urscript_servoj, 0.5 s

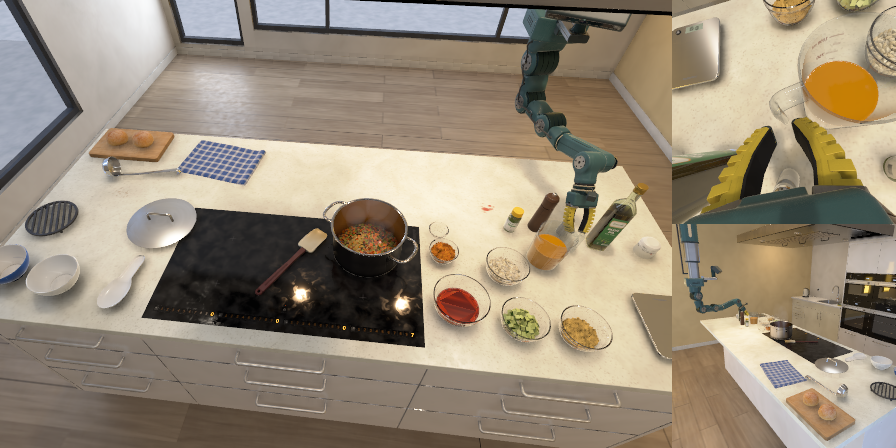R joints -18 16 59 31 -7 -71 12, 618 107 1007, 58 6 -81, 11 -99 0, 25. Torso joints 345. Base. Camera 1558 -604 1985, -66 -8 -75, -13 99 1
servoj([-0.3128, 0.2713, 1.0256, 0.5476, -0.1287, -1.2352, 0.2089])
rq_move(185)
set_torso([0.345])
set_base([0.000, 0.000, 0.0000])

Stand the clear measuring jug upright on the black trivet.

servoj([-0.3053, 0.4505, 0.8223, 0.4258, -0.1326, -1.0870, 0.2223])
rq_move(188)
